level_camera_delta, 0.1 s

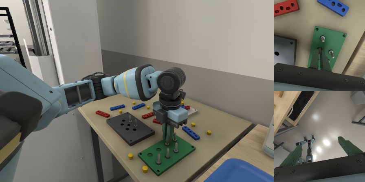R 102 92 -374, 0 100 0, 1 0 -100, 110. L 101 344 439, -1 100 0, 59 0 -81, 7. Base. Camera 388, -1 36 93, 100 2 0

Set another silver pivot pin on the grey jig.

L500500500500500500493
